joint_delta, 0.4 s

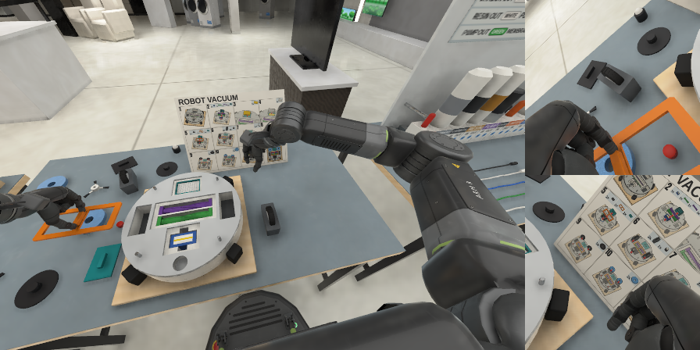R joints 83 39 -79 106 64 -65 49, 503 -65 968, -7 14 -99, 92 40 -1, 19, tips 15 23 124, 15 70 126, 7 44 74, -10 40 66, -22 39 60. L joints 98 91 -101 115 69 -54 31, 420 433 941, -2 1 -100, -100 0 2, 22, tips 15 -21 124, 15 -70 125, 6 -45 63, -10 -43 55, -22 -42 51. Torso joints 290. Base. Head -11 46. Camera 91 -14 1378, 65 -14 -75, -20 -98 1

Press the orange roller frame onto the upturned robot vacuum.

R502500499501501499501501t500500500i500500500m500500500r500500500l501500499 L591392407624403414747485t502482496i502518495m500500500r500501500l501500501 T499 B500500500
